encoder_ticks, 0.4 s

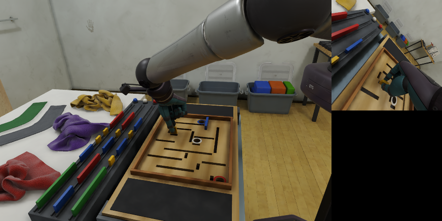R joints -26 80 -62 87 39 59 73, 489 -182 92, -13 16 -98, -40 -91 -9, 0, tips 15 37 125, 16 55 126, 7 44 67, -10 42 60, -22 41 54. Torso joints 770. Base. Camera 561 451 481, -7 -89 -45, -99 11 -6
1753,2956,1342,3040,2496,2718,2876,0,15,37,125,16,55,126,7,44,67,-10,42,60,-22,41,54,770,0,0,2048

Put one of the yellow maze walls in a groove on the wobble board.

1737,2958,1344,3072,2516,2662,2882,0,17,43,123,17,49,124,7,43,67,-10,42,59,-21,40,55,770,0,0,2048
